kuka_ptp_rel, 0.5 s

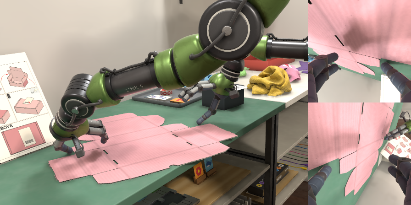R joints -5 -7 101 3 -72 -53, 535 -103 886, 59 59 -55, 15 59 79, 106, tips 0 -62 146, 12 61 147, -12 61 147. L joints 9 30 45 30 -34 -146, 728 185 852, 27 -71 -65, 76 57 -31, 79, tips 0 49 146, 12 -47 147, -12 -47 147. Torso joints 717. Base. Camera 112 851 1189, 49 -83 -26, -87 -49 -6

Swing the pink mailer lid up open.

R: PTP_REL {A1 6.24, A2 1.21, A3 -1.20, A4 5.19, A5 -1.80, A6 -15.34}
R: GRIP(106.4)
L: PTP_REL {A1 -0.89, A2 -14.49, A3 21.72, A4 -13.91, A5 -3.38, A6 19.45}
L: GRIP(79.0)
